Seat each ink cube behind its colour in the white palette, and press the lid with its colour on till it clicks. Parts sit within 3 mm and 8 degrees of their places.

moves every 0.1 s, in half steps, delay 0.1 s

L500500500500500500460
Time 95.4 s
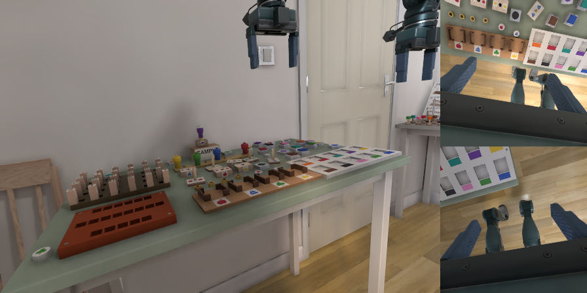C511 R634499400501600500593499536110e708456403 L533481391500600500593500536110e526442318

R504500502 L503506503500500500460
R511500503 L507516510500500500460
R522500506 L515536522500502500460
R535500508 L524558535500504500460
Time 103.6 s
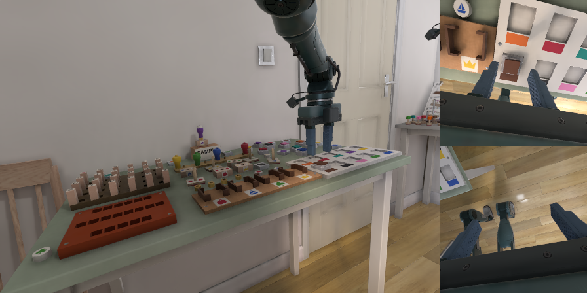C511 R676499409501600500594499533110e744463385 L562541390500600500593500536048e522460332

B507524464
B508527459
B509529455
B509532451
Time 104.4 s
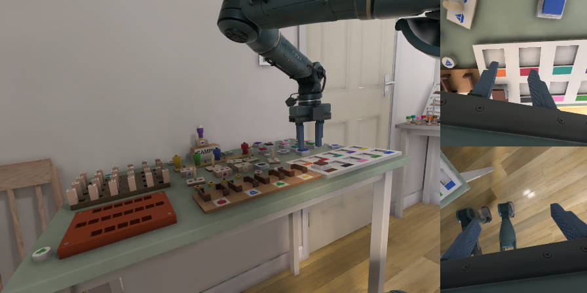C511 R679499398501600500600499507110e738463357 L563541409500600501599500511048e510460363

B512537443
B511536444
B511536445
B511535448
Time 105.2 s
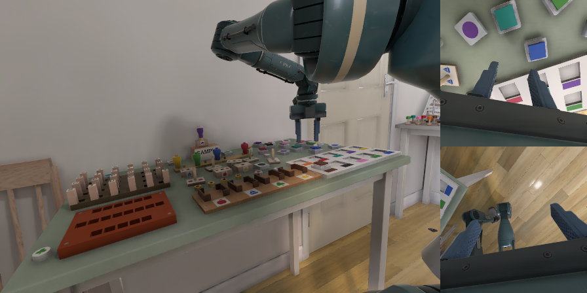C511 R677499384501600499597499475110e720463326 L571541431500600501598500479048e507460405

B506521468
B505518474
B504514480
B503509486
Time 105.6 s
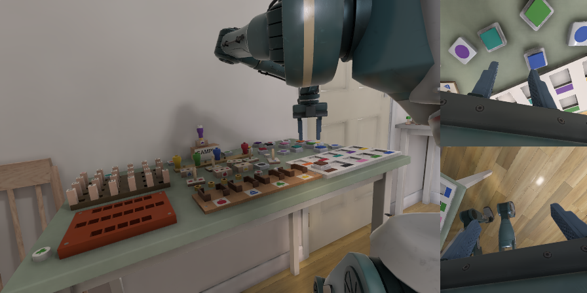C511 R676499380501600499594499465110e713463318 L575541437500600501595500469048e508460418

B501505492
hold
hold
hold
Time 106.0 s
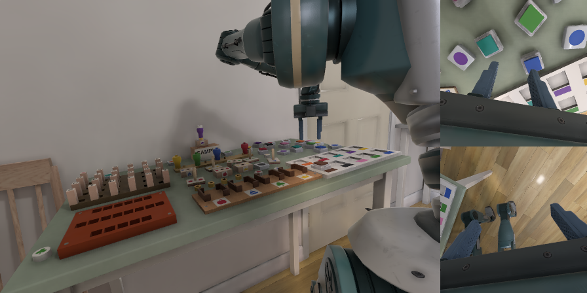C511 R676499378501600499593499463110e711463315 L577541439500600501594500466048e509460421

hold
L494500497500492500500
L488502492500482500500
L483502491500474500500
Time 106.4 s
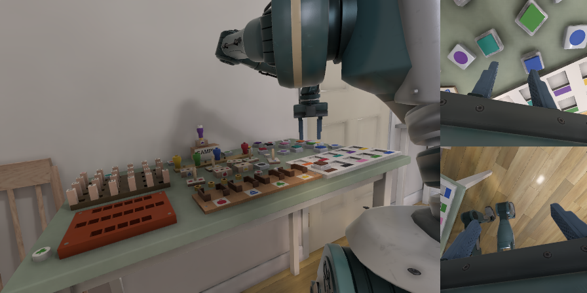C511 R676499378501600499593499463110e711463315 L576541439500600501595500468048e509460421

L482502489500470500500
L482502489500468500500
L482504489500468500500
L483504488499468499500
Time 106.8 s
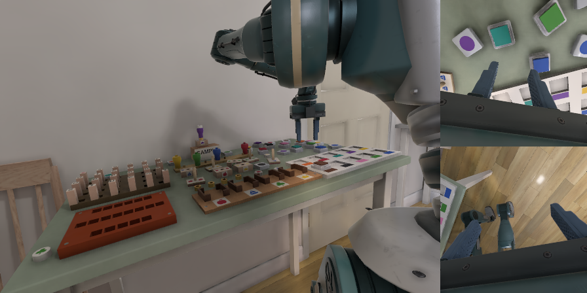C511 R676499378501600499593499463110e711463315 L573541436500600501599500489048e505459420

L483504491499466499500
L485508492500468500500
L486510491500470500500
L490514493499474501500e496498498
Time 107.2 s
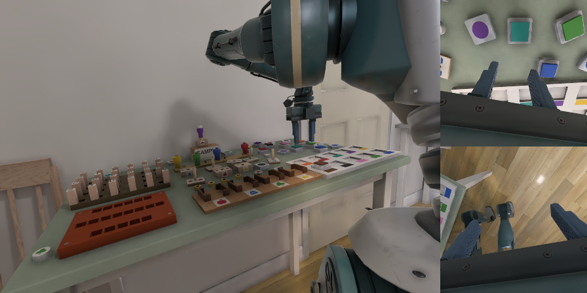C511 R676499378501600499593499463110e711463315 L569543434500600501599500514048e501460419

L494514497499482501500
L499508499500492500500
hold
hold
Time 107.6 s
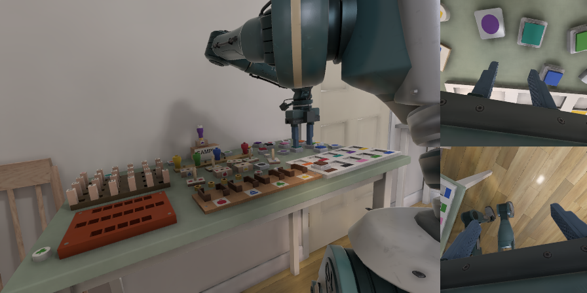C511 R676499378501600499593499463110e711463315 L568545433500600500596500528048e501460419

hold
L510498502
L524496505
L544492509
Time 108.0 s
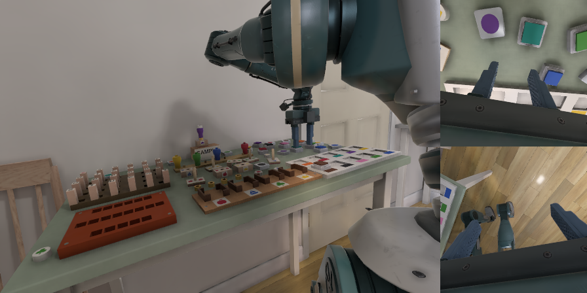C511 R676499378501600499593499463110e711463315 L568545433500600500596500528048e501460419

L562490511
L565494511
L559500511
L539508507
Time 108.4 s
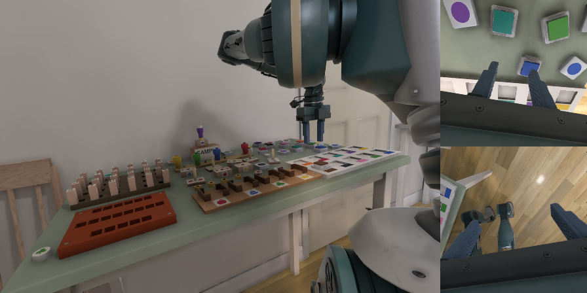C511 R676499378501600499593499463110e711463315 L580543435500600500596500528048e512460422

L520512504
L507508502
hold
hold
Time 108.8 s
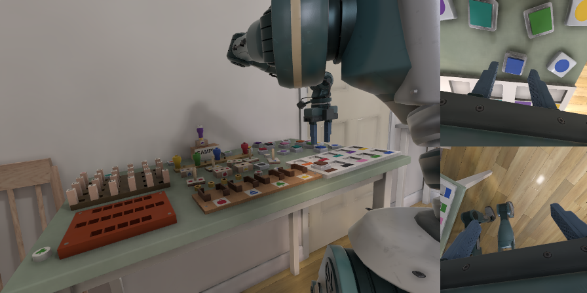C511 R676499378501600499593499463110e711463315 L586545437500600500596500528048e518462423

L500500500
hold
L499510501
L499520501
L499526501e507506502
L501524501
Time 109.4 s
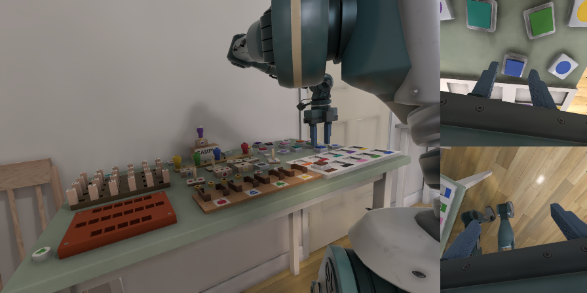C511 R676499378501600499593499463110e711463315 L585547437500600500596500528048e518463423

L501518501
L500512500
hold
hold
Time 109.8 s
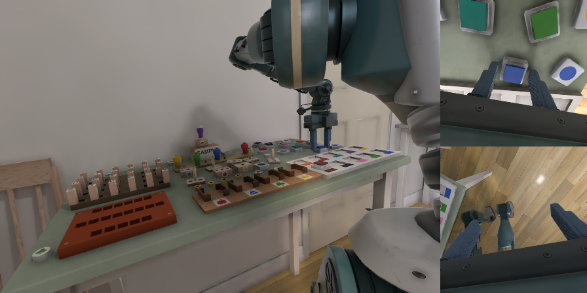C511 R676499378501600499593499463110e711463315 L585551437500600500596500528048e520464424

L500500500500500500479
hold
hold
hold
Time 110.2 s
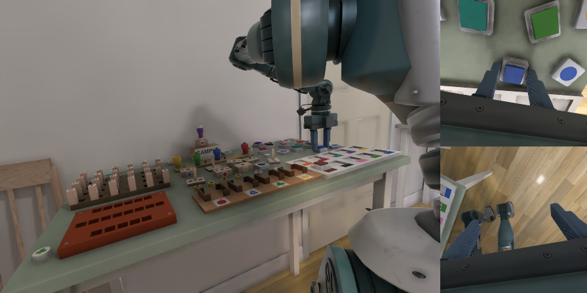C511 R676499378501600499593499463110e711463315 L585552437500600500596500528037e520464424

hold
hold
L501488499
L509476495
L530472480500496500500
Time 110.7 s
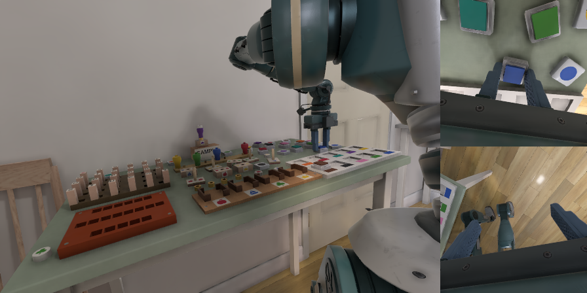C511 R676499378501600499593499463110e711463315 L586551437500600500596500528036e520464424

L555474462500494500500
L577482451500492500500
L588490442500492500500
L589494440500492500500e587494493
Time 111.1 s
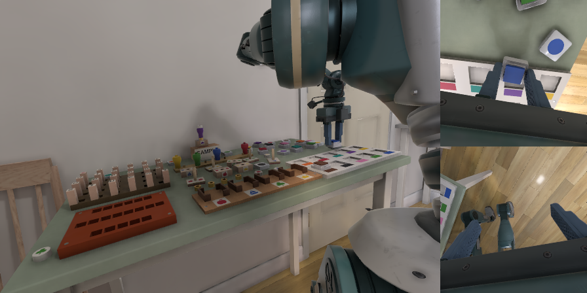C511 R676499378501600499593499463110e711463315 L596545430500600500595500531036e528461424

L587496441500490500500e587494488
L578500449500492500500
L564506457500494500500
L542508475
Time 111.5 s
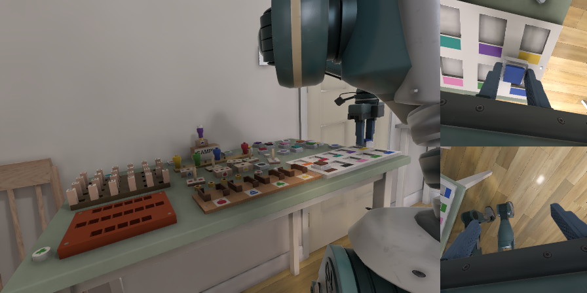C511 R676499378501600499593499463110e711463315 L615545417499600500593501538036e547461421

L522510485501498499500
L510508493
hold
hold
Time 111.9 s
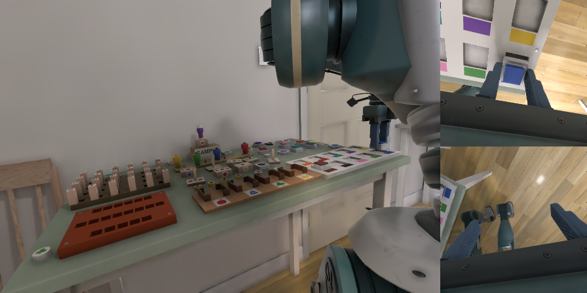C511 R676499378501600499593499463110e711463315 L621547413499600501592500539036e553463420

hold
L500502503
L500506506499500501500
L501510504
L501510501
